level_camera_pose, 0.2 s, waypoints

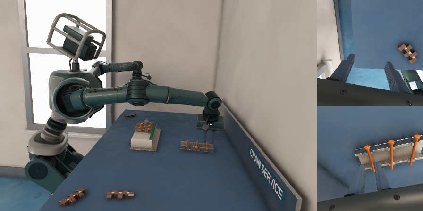R 242 394 1066, 8 93 35, -98 2 18, 20. L -138 333 1701, 0 100 0, -26 0 -97, 64. Base. Camera 446, 1 23 97, 100 -5 0
R561599517508593535402502518020 L466583675500600500474500403064 B500500500

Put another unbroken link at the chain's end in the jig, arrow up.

R560603516508594534402502518018
